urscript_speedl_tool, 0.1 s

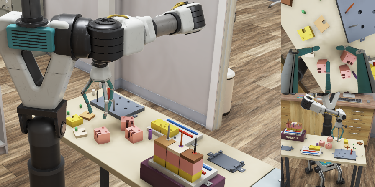R -137 827 1581, 0 100 0, 99 0 -12, 69, tips 0 -41 200, 35 20 199, -36 20 200. Base. Camera 902, 1 42 91, 100 -3 0

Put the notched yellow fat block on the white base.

speedl(in_tool([0.010, -0.228, -0.005, 0.00, -0.01, 0.29]), a=5)
rq_move(154)
set_thumb([0.000, 0.000, 0.000])
set_index([0.000, 0.000, 0.000])
set_middle([0.000, 0.000, 0.000])
set_base([0.000, 0.000, 0.00])
